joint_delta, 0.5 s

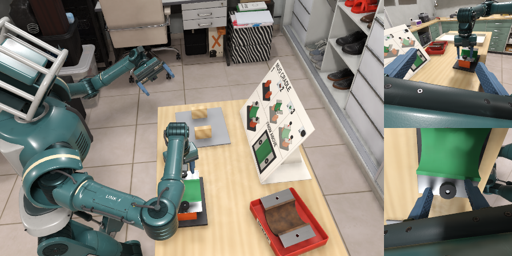R joints 88 50 -88 113 -91 91 153, 419 -192 87, 0 1 -100, -100 0 0, 60. L joints 38 44 -19 104 124 -64 110, 467 124 265, 11 -99 -7, -94 -8 -33, 110. Torso joints 380. Base. Camera 207 -893 997, 25 68 -69, 91 -41 -6

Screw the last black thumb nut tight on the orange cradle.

R513499509500515514501510 L500500500500500500500500 B500500500
